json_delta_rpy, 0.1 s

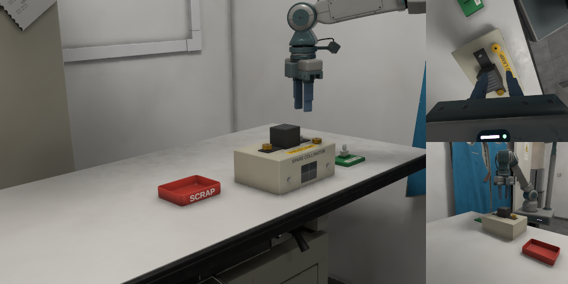R 590 -11 199, 0 -1 -100, -88 47 -1, 35. Camera -75 1117 431, 64 -73 -24, -76 -65 -4

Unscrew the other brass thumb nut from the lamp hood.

{"arm": {"position": {"x": 6.9, "y": 13.5, "z": 1.5}, "rotation": {"roll": 0.0, "pitch": 0.0, "yaw": -10.8}}}
